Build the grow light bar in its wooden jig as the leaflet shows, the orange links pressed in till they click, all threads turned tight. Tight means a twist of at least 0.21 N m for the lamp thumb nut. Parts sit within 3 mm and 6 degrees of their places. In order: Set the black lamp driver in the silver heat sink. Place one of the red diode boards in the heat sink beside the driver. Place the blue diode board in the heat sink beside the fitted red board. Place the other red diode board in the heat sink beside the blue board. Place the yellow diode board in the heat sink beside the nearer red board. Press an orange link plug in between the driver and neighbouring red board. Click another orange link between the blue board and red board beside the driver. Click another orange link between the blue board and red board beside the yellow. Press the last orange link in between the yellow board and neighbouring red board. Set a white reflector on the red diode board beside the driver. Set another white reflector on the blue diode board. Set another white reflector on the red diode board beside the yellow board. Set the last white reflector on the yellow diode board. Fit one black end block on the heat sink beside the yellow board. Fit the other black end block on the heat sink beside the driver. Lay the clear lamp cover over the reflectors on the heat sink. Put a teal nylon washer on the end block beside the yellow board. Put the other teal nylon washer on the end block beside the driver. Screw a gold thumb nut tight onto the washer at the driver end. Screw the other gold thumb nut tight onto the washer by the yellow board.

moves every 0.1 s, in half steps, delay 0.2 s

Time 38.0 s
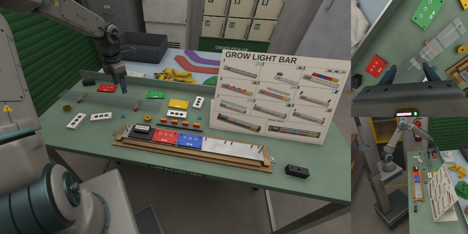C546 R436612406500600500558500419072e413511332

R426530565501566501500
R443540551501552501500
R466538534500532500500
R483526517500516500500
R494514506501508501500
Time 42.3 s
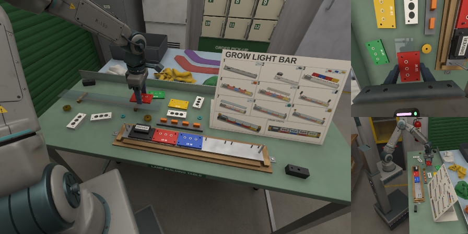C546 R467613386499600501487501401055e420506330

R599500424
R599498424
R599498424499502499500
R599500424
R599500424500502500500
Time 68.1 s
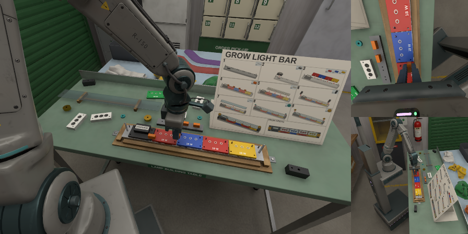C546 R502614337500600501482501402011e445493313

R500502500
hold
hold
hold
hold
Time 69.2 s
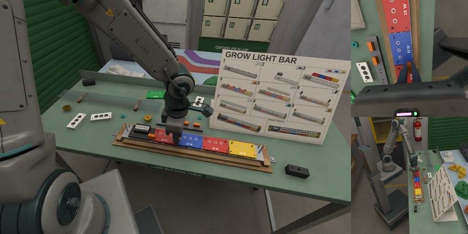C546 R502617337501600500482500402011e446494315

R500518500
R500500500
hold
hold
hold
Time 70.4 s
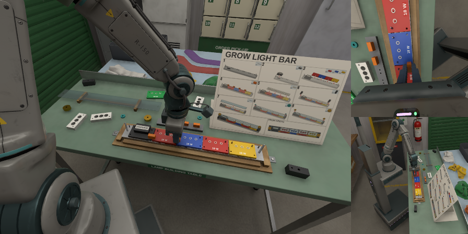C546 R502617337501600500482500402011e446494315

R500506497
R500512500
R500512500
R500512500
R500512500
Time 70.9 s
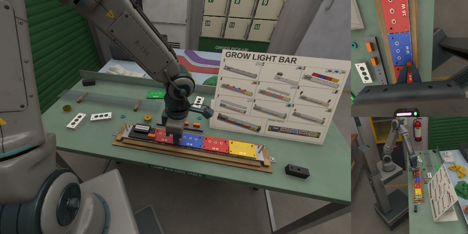C546 R502618336501600500482500402011e446494316

R500500500
hold
hold
hold
hold
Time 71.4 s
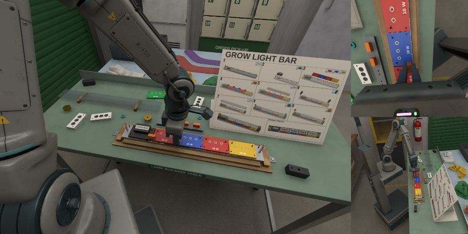C546 R502619336501600500482500402011e447494316

hold
R501498499500500500511
hold
hold
hold
hold
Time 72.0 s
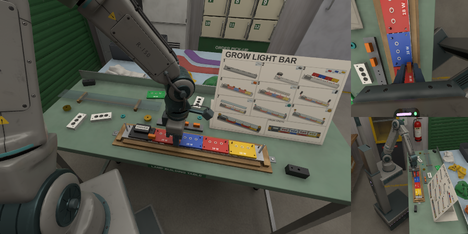C546 R502619336500600500482500402022e447494316

hold
R499490501
R499480501
R501474507
R507472516
R514478537
R521488558500502500506
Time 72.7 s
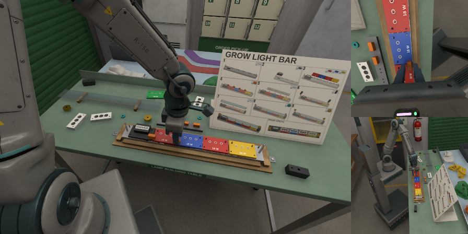C546 R502615337501600500482500402022e445493314

R527500578
R529510586
R528522576
R522530559501500501500
R514528537
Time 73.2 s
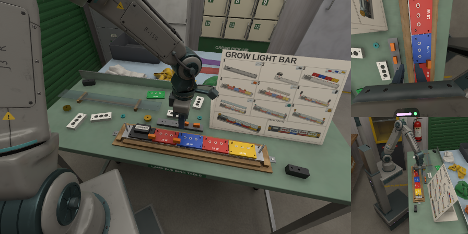C546 R508613353501600500481500402028e446499324

R507520518
R501512507
hold
R500502500
hold
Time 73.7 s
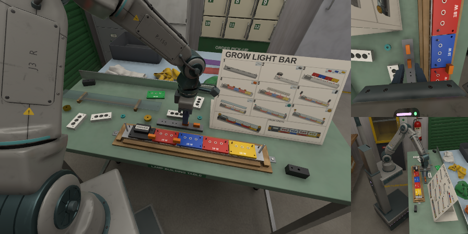C546 R511619363500600500481500402028e449506333

hold
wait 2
R500504500
R500512500500498500500
R500520500
R500522500
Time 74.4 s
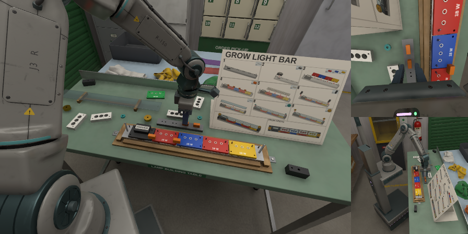C546 R511620363500600501481501402028e449506333

R499520499
R499514499
R500508500
hold
hold
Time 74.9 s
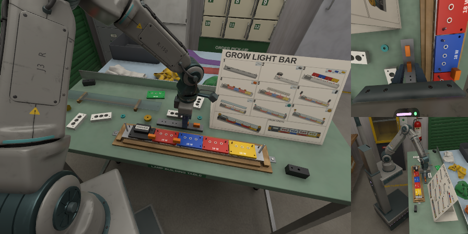C546 R511625362500600501482500402028e451508335

R500500500500500500472
hold
hold
hold
hold
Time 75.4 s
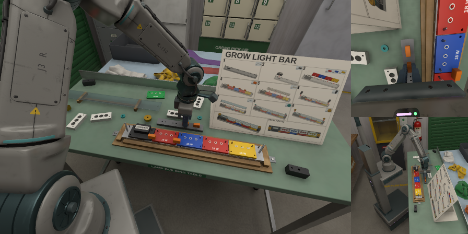C546 R511625363500600501482501402011e451508335

hold
R500490500
R503478497
R506456486
R511442472
R521444445
R534458421
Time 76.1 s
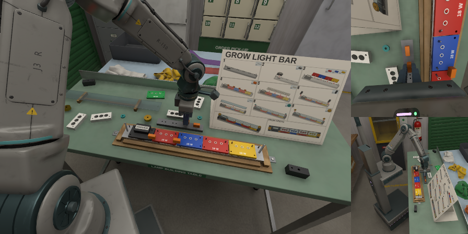C546 R512620361500600501482501402011e450506332

R540476404
R541492403
R533508419
R524520442
R514524466e517508509
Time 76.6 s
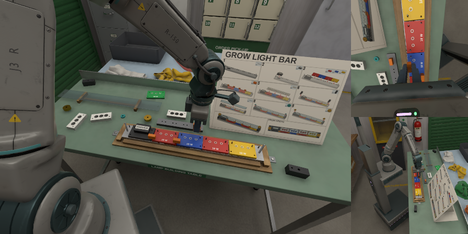C546 R520611341500600501482501402011e455498320

R506520483
R503512494
R501506499
hold
hold
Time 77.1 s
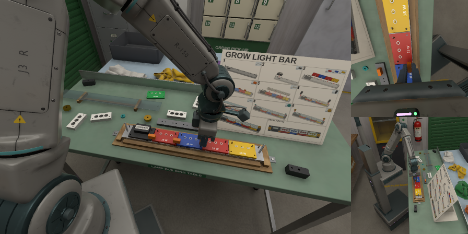C546 R524615332500600501482501402011e459499321

hold
R500502500
R500508500
R500510500
R500510500
R500510500
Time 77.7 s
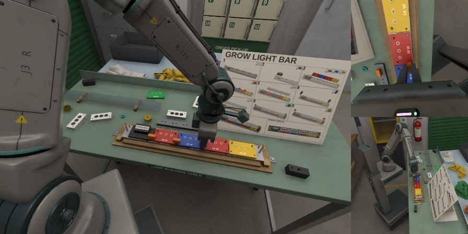C546 R524617332500600501482500402011e460499321

R500512500
R500512500
R500514500
R500516500
R501500501
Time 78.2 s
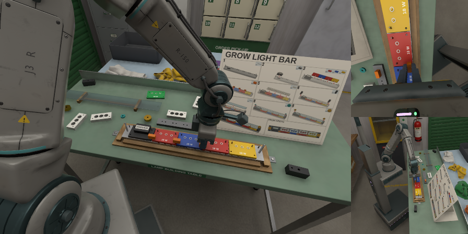C546 R524619332500600501482501402011e461500322

hold
hold
hold
hold
hold
R501500499500500500511
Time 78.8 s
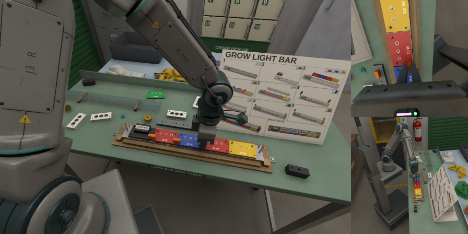C546 R524619332500600500482500402011e461500323

hold
hold
hold
R499490501
R499478501
R499470504
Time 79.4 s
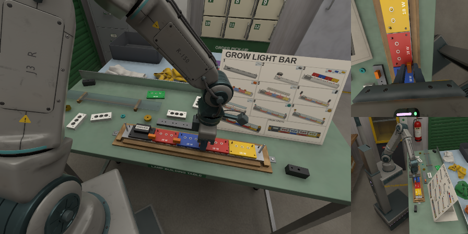C546 R524619332500600500482500402022e461500323

R499470513
R498478535
R497488559500500500506
R495500581
R494510593
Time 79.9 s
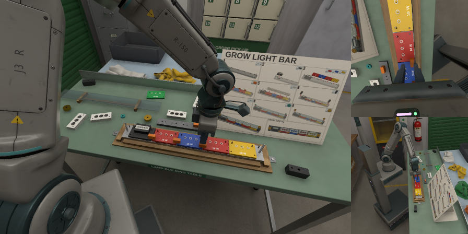C546 R524612336500600501482501402022e457498321

R494522588
R494530571
R497528545
R500522523
R500514508
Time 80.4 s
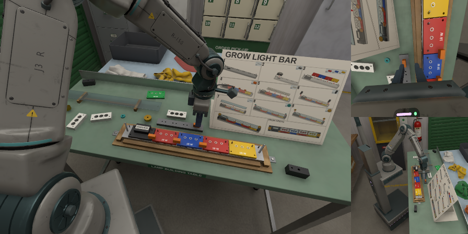C546 R522616357500600500482500402028e456506332

hold
hold
hold
hold
R500502500
R500506500
